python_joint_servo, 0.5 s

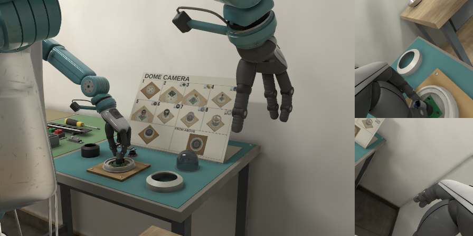R joints 20 142 -50 130 -37 10 157, 314 -473 274, 0 0 -100, 100 0 0, 96, tips 15 -12 123, 21 106 124, 4 106 125. L joints 89 34 -119 102 86 -23 -12, 415 67 54, 1 0 -100, -21 98 0, 3, tips 16 -34 124, 16 -60 125, 7 -45 63. Torso joints 394. Base. Camera -135 -744 392, 68 69 -23, 71 -70 1
right.servo_j([0.346, 2.471, -0.870, 2.263, -0.640, 0.167, 2.736])
right.gripper.move(0.096)
right.move_thumb(0.015, -0.012, 0.123)
right.move_index(0.021, 0.106, 0.124)
right.move_middle(0.004, 0.106, 0.125)
left.servo_j([1.551, 0.596, -2.083, 1.776, 1.503, -0.403, -0.216])
left.gripper.move(0.003)
left.move_thumb(0.016, -0.034, 0.124)
left.move_index(0.016, -0.060, 0.125)
left.move_middle(0.007, -0.045, 0.063)
torso.move(0.394)
base.move(0.000, 0.000, 0.000)

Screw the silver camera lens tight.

right.servo_j([0.352, 2.474, -0.869, 2.262, -0.638, 0.173, 2.736])
left.servo_j([1.359, 0.495, -1.760, 1.441, 2.023, -0.967, -1.336])
left.gripper.move(0.000)
left.move_thumb(0.015, -0.042, 0.122)
left.move_index(0.016, -0.053, 0.123)
torso.move(0.393)
